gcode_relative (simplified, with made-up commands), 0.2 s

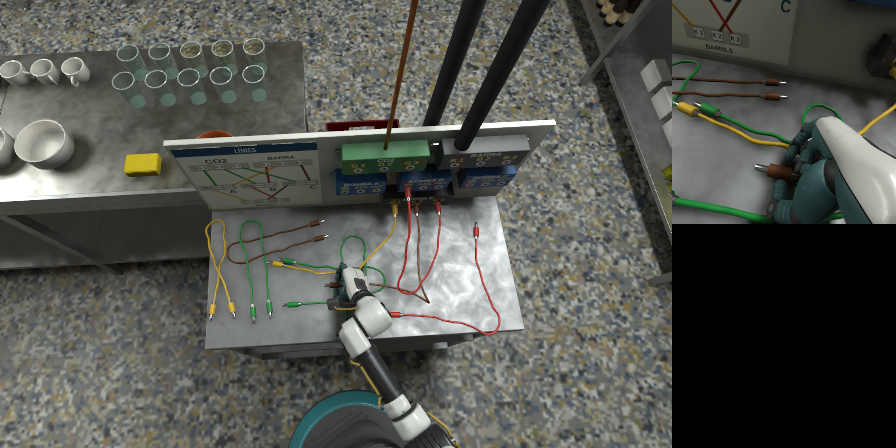R 519 -247 847, 30 36 -88, 77 -64 0, 14, tips 17 27 106, 17 67 108, 6 44 74, -10 40 66, -21 39 59. Base. Camera 300 -110 2003, 30 -19 -93, -55 -83 -1

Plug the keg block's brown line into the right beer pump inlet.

G91 G1 X-0.2 Y0.6 Z-6.6 A0.0 B0.2 C1.7 S13.5
